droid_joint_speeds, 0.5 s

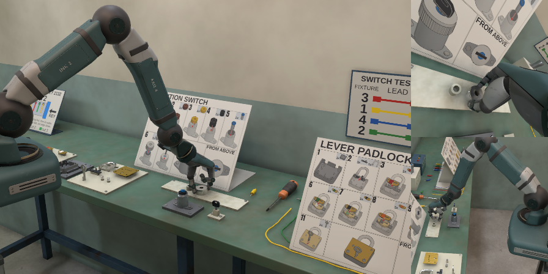R joints 14 47 113 -17 0, 591 -115 27, 0 0 -100, 97 -24 0, 21, tips 15 21 124, 15 70 125, 7 44 72. Torso joints 721. Camera -310 -1100 650, 65 69 -32, 73 -68 -1

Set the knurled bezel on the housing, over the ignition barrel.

[0.07, -0.40, 0.32, 0.09, 0.00, 0.93, 0.000, 0.000, 0.000, 0.000, 0.000, 0.000, 0.000, 0.000, -0.008, 0.000]
